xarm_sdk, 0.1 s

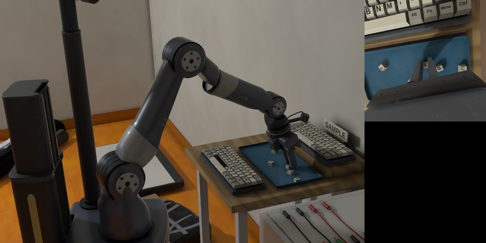R 567 244 24, 30 15 -94, 44 -90 0, 15. Camera 300 -1347 816, -4 93 -37, 100 2 -6
arm.set_servo_cartesian([566.6, 243.8, 24.4, -179.9, -19.3, 26.4])
arm.set_gripper_position(115)

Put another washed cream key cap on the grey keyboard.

arm.set_servo_cartesian([566.5, 244.0, 30.4, -179.9, -19.4, 26.4])
arm.set_gripper_position(95)
